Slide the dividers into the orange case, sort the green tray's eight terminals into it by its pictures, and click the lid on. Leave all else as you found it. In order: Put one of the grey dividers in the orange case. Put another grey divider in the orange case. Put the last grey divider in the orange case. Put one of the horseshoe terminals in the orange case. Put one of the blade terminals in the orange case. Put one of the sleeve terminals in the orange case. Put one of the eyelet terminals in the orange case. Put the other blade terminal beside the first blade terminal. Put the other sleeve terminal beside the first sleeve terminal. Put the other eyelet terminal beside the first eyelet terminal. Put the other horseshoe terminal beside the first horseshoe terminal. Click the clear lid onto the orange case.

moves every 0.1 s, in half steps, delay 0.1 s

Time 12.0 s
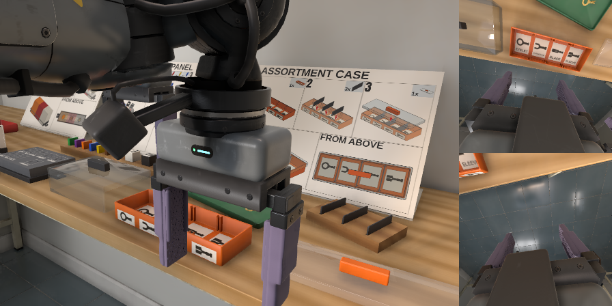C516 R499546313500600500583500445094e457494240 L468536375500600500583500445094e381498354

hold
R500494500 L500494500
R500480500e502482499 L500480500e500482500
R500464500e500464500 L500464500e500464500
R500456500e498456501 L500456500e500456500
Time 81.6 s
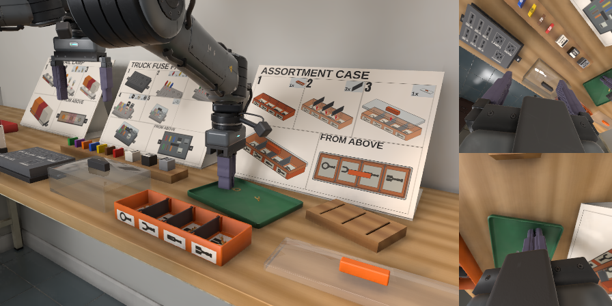C516 R500569426500600500543500590004e474485345 L420525443500600500600500491094e353489386

R497462497500520500500
R493450494500528500500
R485450486500532500500
R474458478500536500500
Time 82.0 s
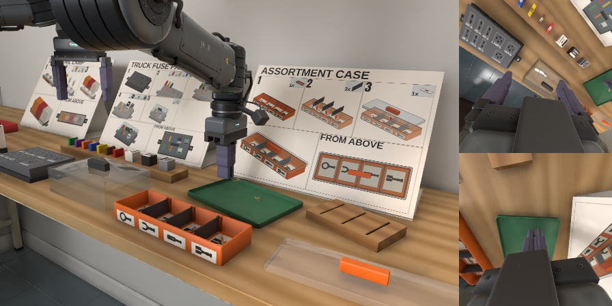C516 R500561426500600500556500583004e470487343 L420525443500600500600500491094e353489386

R465472467498536500500
R456482461498536500500
R449492455500536500500
R444500452500536500500
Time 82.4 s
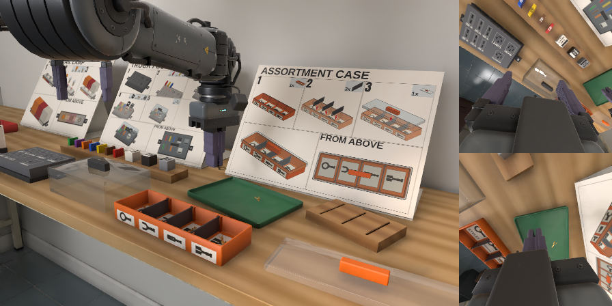C516 R492554419500600500576500565004e463490334 L420525443500600500600500491094e353489386

R442502449500536500500
R442500449500536500500
R444500448500534502500
R444502448500534502500
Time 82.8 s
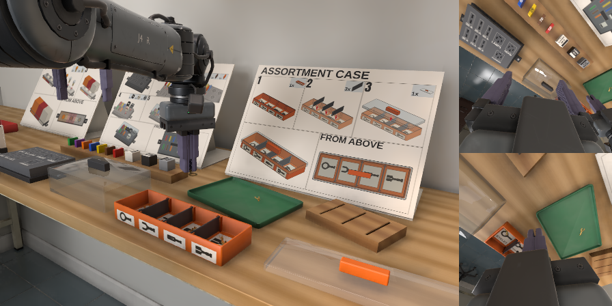C516 R480554408500600501591499541004e458491320 L420525443500600500600500491094e353489386

R444502450498536500500
R445504452498534500500
R457516463500528500500
R468532472500520500500
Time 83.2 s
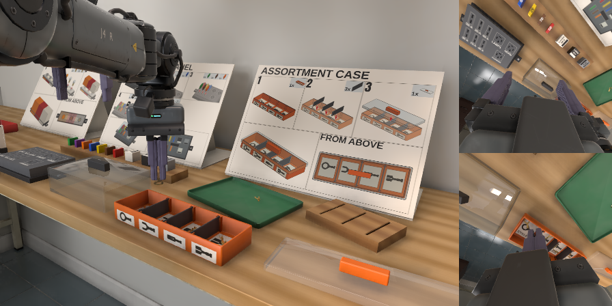C516 R468554397500600500599500516004e457490307 L420525443500600500600500491094e353489386

R481548485500510502500
R493556494
R498546500e483500510
R500530500500500498510e490500508
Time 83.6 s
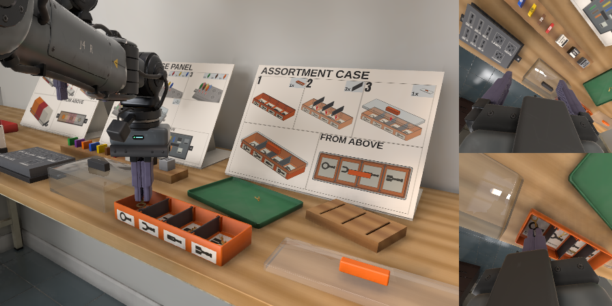C516 R463564393499600500600501506004e455489305 L420525443500600500600500491094e353489386

R500514502500500498506e495500505
hold
R502500500500500500500
hold
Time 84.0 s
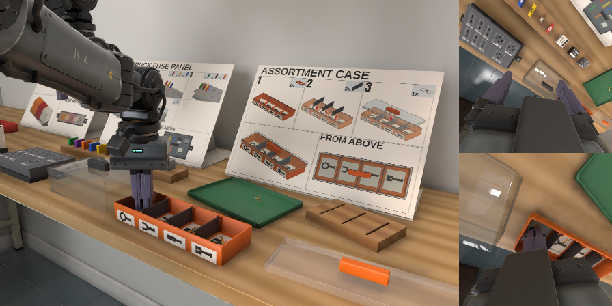C516 R463568393500600500600500507004e453489307 L420525443500600500600500491094e352489386

hold
hold
hold
R500486500
R502468500500500500503
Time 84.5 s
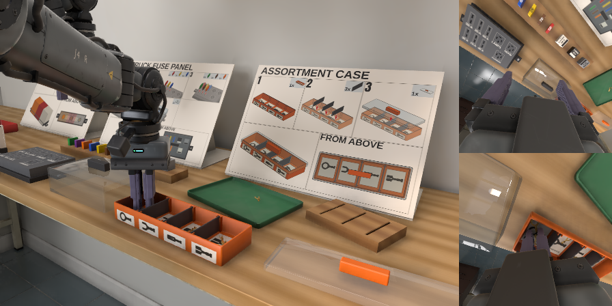C516 R463568393500600500600500506010e453489307 L420525443500600500600500491094e353489386

R508450502
R516440504500500500505
R540452512
R566474517500500500503
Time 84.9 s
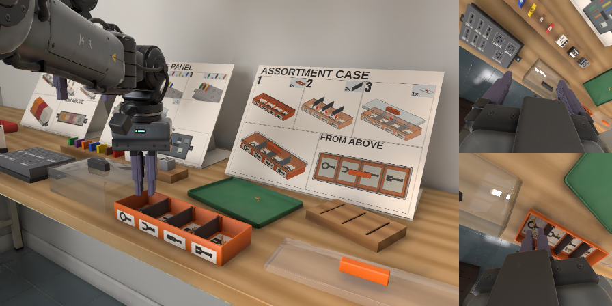C516 R465558393500600500600500507015e456489305 L420525443500600500600500491094e353489386

R585492524
R597504525500498500503
R602506528
R602506528
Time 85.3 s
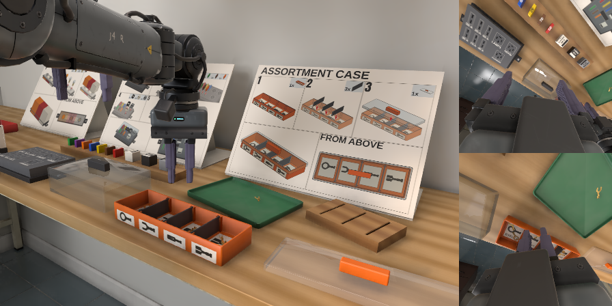C516 R482555398500600500600500507021e455490312 L420525443500600500600500491094e352489386

R600504528
R599506525500500500505
R593516524
R581526521500498498500
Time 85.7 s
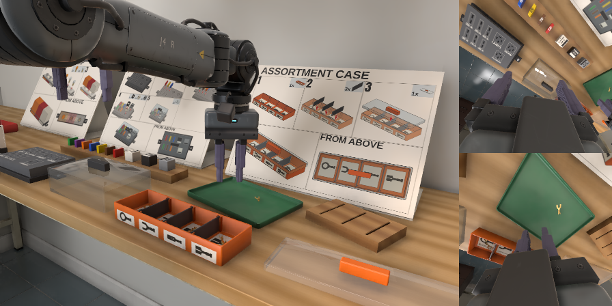C516 R504557404499600500600501507026e460490326 L420525443500600500600500491094e352489386

R553530512
R523526505
R506516501
R500506500500500500503
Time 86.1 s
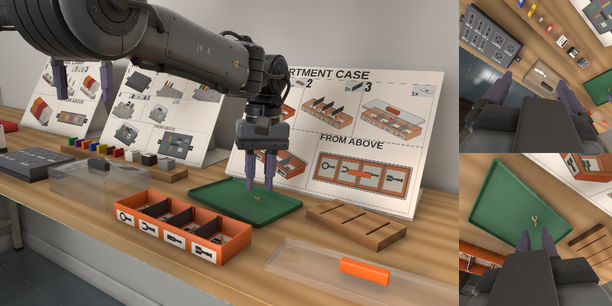C516 R517562407500600500600500508026e466489334 L420525443500600500600500491094e352489386

hold
R500500500
hold
R500500500
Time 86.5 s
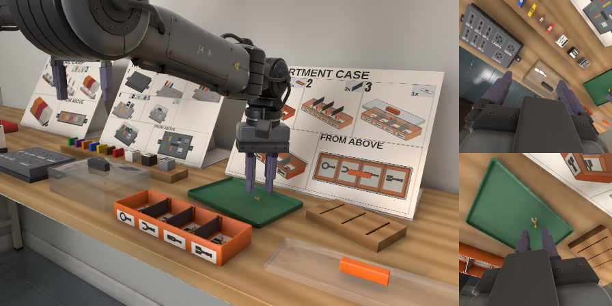C516 R517563407500600500600500508029e467489335 L420525443500600500600500491094e353489386

hold
hold
R500508500500500500482
R502518500
R501522502
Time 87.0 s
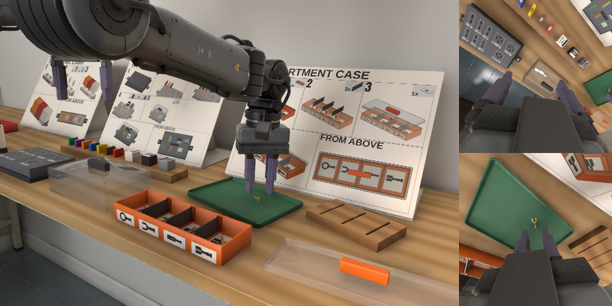C516 R517565407500600500600500508029e467489335 L420525443500600500600500491094e353489386

R501520502
R500516502500502498500
R500512500
R500508500500500500500
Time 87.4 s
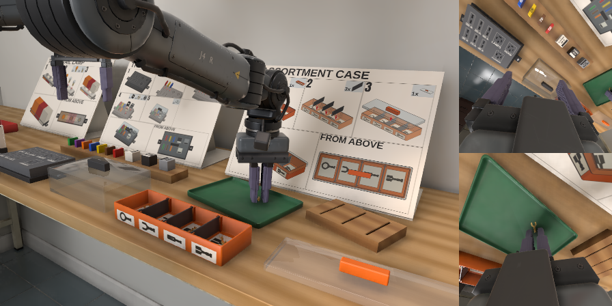C516 R517569408500600500600500508011e467489336 L420525443500600500600500491094e353489386

hold
R500500500
R500500498500500500489
hold
R500500500
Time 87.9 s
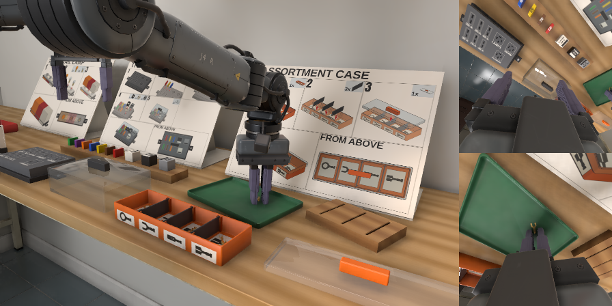C516 R517569408500600500600500508011e468489336 L420525443500600500600500491094e353489386

hold
hold
hold
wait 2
R500488500500498500500
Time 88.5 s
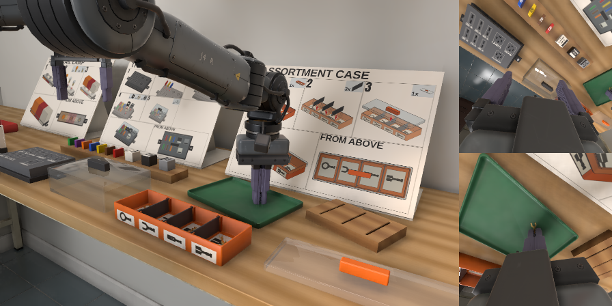C516 R517569408500600500600500508003e468489336 L420525443500600500600500491094e353489386

R498472500500494500500
R491452494500486500500
R480438487500480500500
R458444476500478500500
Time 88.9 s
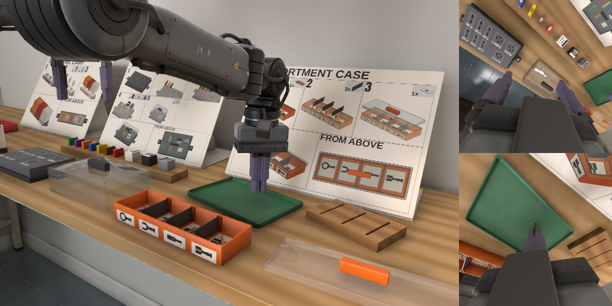C516 R516561407500600500599500515003e466489334 L420525443500600500600500491094e353489386

R438460465500476502500
R424482456498476501500
R417496452500478500500
R413500449500478500500
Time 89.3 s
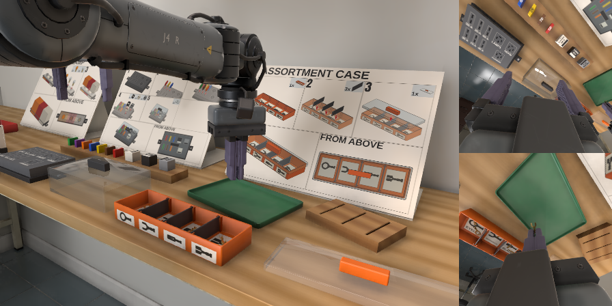C516 R502554399500600500595500532003e459491322 L420525443500600500600500491094e353489386

R413502449500478502500
R417502452500478502500
R422506455500480500500
R441522464500484500500
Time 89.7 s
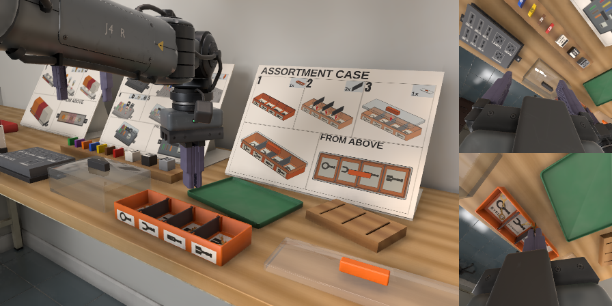C516 R483554388500600500588500548003e452489305 L420525443500600500600500491094e353489386

R461538474500490502500
R478550489500494502500
R492554498500498500500
R500542500
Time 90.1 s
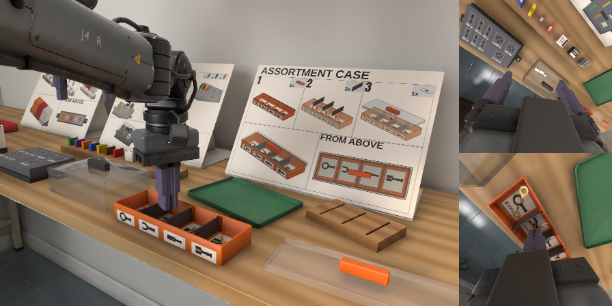C516 R476563383500600500584500554003e452487298 L420525443500600500600500491094e353489386

R502526500500500500510
R500512500500500500507
hold
hold
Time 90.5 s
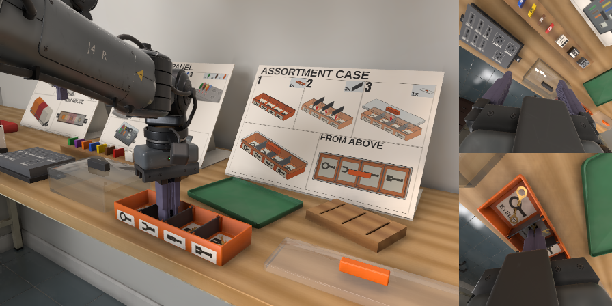C516 R476568383500600500584500554003e453488299 L420525443500600500600500491094e353489386

hold
hold
hold
hold
R500488500
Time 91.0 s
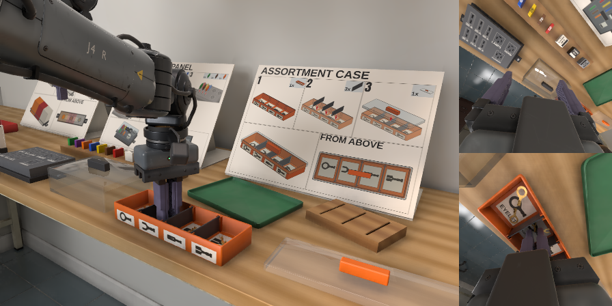C516 R476568383500600500584500554010e453488299 L420525443500600500600500491094e353489386

R500470500
R505450497500496500500
R514438493500492500505
R535450482500490500500
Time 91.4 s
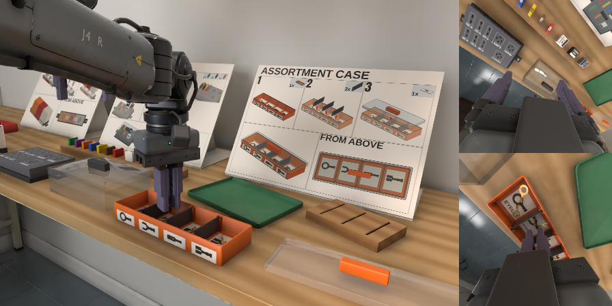C516 R477560383500600500583500555010e452487298 L420525443500600500600500491094e353489386

R558472471500486500509
R577490461500484500500
R587498455500484500512
R590502451500486500500
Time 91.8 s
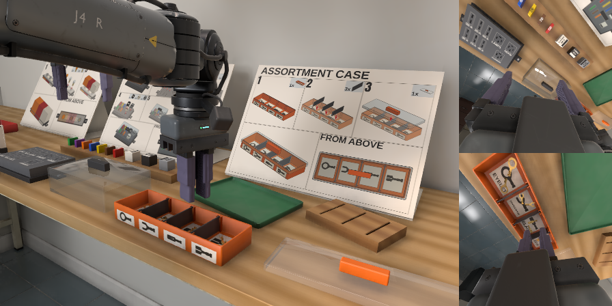C516 R490554376500600500577500564023e446487298 L420525443500600500600500491094e353489386

R592502450500486500504
R592502450498484500500
R591502452499484498504
R591502452500484498500
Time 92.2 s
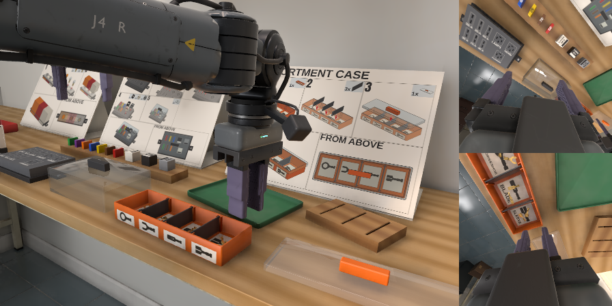C516 R510555365499600500569500572031e442488307 L420525443500600500600500491094e353489386

R590502451500484500504
R591502452498486500500
R591502452499486498503
R587504453500486498500
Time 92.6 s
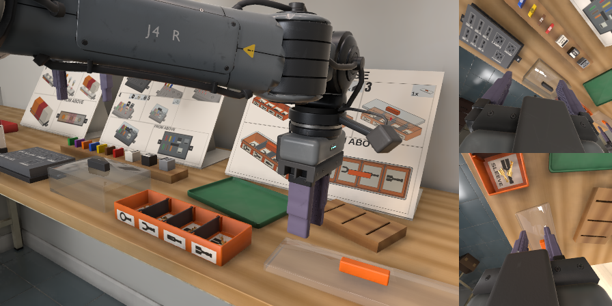C516 R530556354499600500560500580038e450490316 L420525443500600500600500491094e352489386

R578510459500488500500
R554516472500490500500
R528518484500490498500
R508514494
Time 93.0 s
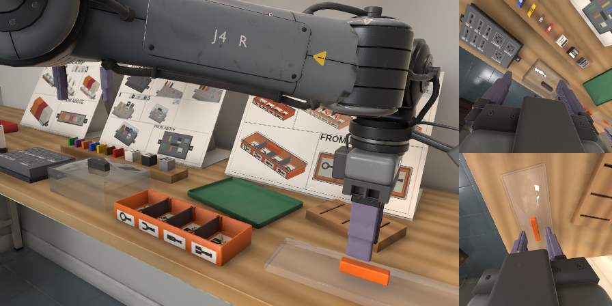C516 R545558346499600501552500585038e462490319 L420525443500600500600500491094e352489386

R500506498498498500503
R500500502
hold
hold
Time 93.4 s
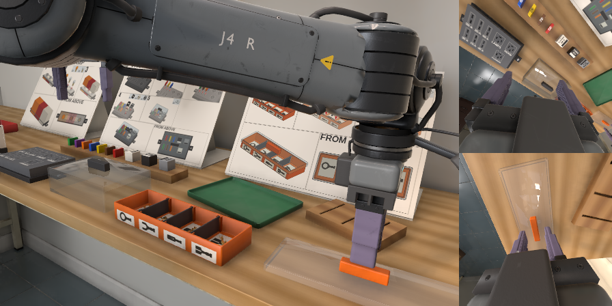C516 R545559346500600500551500586038e464490317 L420525443500600500600500491094e353489386

hold
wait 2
R500508498500502500493e496500501
R500516498500504500486
R500524500500504500500
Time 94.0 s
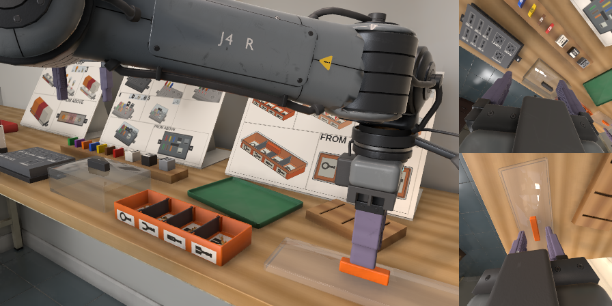C516 R546560346500600500551500586041e464490317 L420525443500600500600500491094e353489386

R502528500500504500483
R502526500
R500518500
R500510500
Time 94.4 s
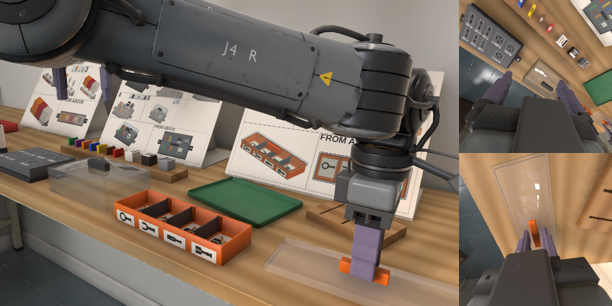C516 R546566346500600500553500585024e465490315 L420525443500600500600500491094e353489386

hold
hold
R500500500500500500476
hold
hold
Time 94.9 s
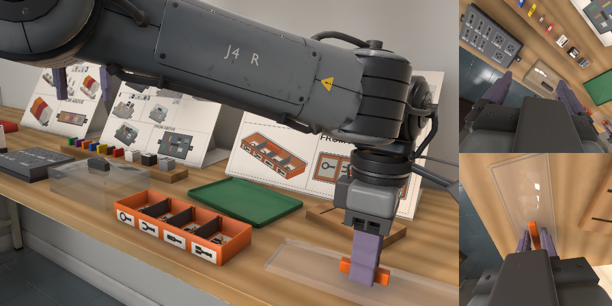C516 R546567346500600500553500585024e466490315 L420525443500600500600500491094e353489386

hold
hold
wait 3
R500486500
R500470500
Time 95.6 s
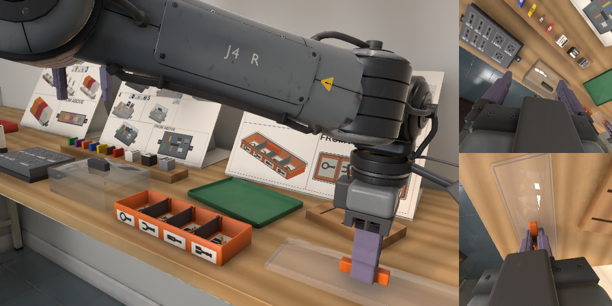C516 R546567346500600500553500585013e466490315 L420525443500600500600500491094e353489386

R500448502
R493436504
R476446513500502500500
R456466522
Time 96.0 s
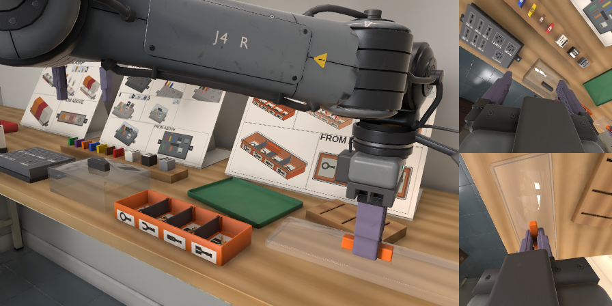C516 R545557346500600500553500585013e462490319 L420525443500600500600500491094e353489386

R433484533500502500500
R418496542500502500500
R411502547
R411500547500502502500
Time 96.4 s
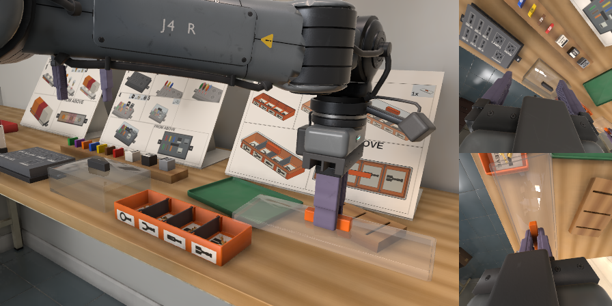C516 R531552353501600500555500584013e451490319 L420525443500600500600500491094e353489386

R411500547500504502500
R410500549502504500500
R411500547
R411500547500502500500
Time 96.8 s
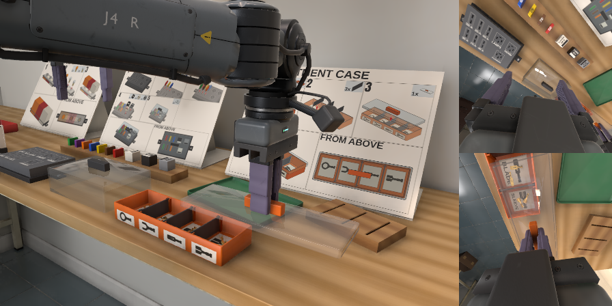C516 R512552364500600500557500582013e442488310 L420525443500600500600500491094e353489386

R413500547
R413502547501502502500
R418508544501504502500
R429516539
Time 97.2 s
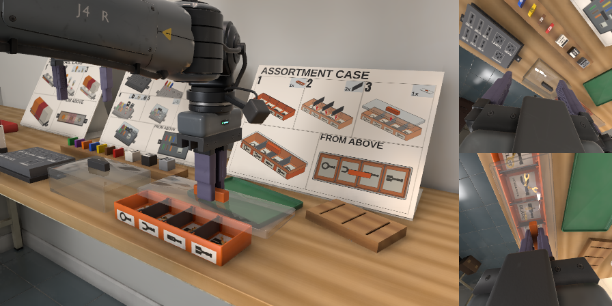C516 R492552374500600500558500581013e443487300 L420525443500600500600500491094e353489386

R456522522
R481522510
R495514503
R500504502500502500500
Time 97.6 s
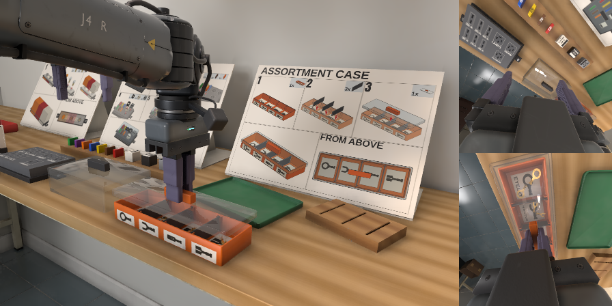C516 R481556379500600500559500581013e449487297 L420525443500600500600500491094e353489386

hold
hold
R500508500500498500500
R499514498
